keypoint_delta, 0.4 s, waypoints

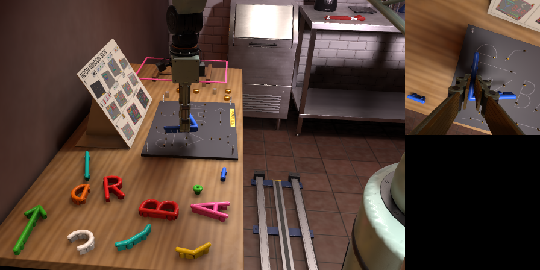R -47 592 1154, 0 100 -1, -11 1 99, 10. Base. Camera 694, 1 48 88, 100 -2 0

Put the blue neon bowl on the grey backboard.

R528518529509500516493500489 B500500500
